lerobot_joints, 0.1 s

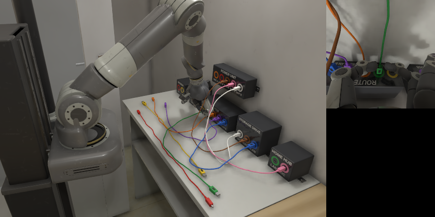R joints 1 47 45 105 -73 43 -35, 584 320 43, 25 10 -96, -23 97 4, 16, tips 0 -20 157, 30 123 158, 0 20 160, -30 125 156. Torso joints 703. Camera 123 -699 648, 22 85 -47, 97 -25 0
{"j1.pos": 1.3, "j2.pos": 46.8, "j3.pos": 44.6, "j4.pos": 104.7, "j5.pos": -73.5, "j6.pos": 43.2, "j7.pos": -34.8, "grip.pos": 11, "thumb_x.pos": 0.0, "thumb_y.pos": -19.6, "thumb_z.pos": 157.0, "index_x.pos": 30.3, "index_y.pos": 123.1, "index_z.pos": 158.4, "middle_x.pos": 0.0, "middle_y.pos": 19.8, "middle_z.pos": 159.8, "ring_x.pos": -30.3, "ring_y.pos": 125.1, "ring_z.pos": 156.4, "t1.pos": 703.3}

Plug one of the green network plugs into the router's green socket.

{"j1.pos": 1.7, "j2.pos": 47.0, "j3.pos": 44.8, "j4.pos": 104.8, "j5.pos": -73.2, "j6.pos": 43.0, "j7.pos": -35.3, "grip.pos": 14, "thumb_x.pos": 0.0, "thumb_y.pos": -25.0, "thumb_z.pos": 157.7, "index_x.pos": 30.3, "index_y.pos": 126.2, "index_z.pos": 155.3, "middle_x.pos": 0.0, "middle_y.pos": 19.6, "middle_z.pos": 159.5, "ring_x.pos": -30.3, "ring_y.pos": 125.1, "ring_z.pos": 157.2, "t1.pos": 703.2}
